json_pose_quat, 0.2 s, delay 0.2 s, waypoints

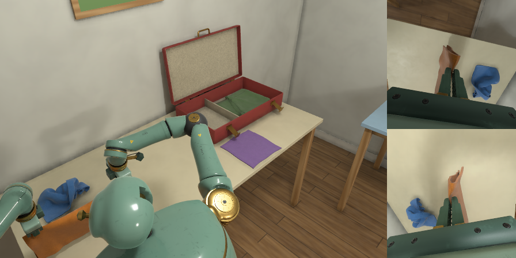R 523 -121 201, 24 -1 -97, -97 0 -24, 4. L 524 208 202, 24 2 -97, 97 0 24, 5. Base. Camera -320 177 1037, 63 -52 -57, -65 -76 -4
{"right": {"position": [0.523, -0.121, 0.201], "rotation": [0.081, -0.700, 0.703, -0.090], "gripper": 0.004}, "left": {"position": [0.524, 0.208, 0.202], "rotation": [0.081, 0.702, 0.701, 0.092], "gripper": 0.005}, "base": [0.000, 0.000, 0.000]}

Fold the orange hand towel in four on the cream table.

{"right": {"position": [0.522, -0.122, 0.202], "rotation": [0.083, -0.700, 0.703, -0.091], "gripper": 0.001}, "left": {"position": [0.524, 0.206, 0.202], "rotation": [0.082, 0.702, 0.701, 0.091], "gripper": 0.007}, "base": [0.002, -0.064, 0.000]}
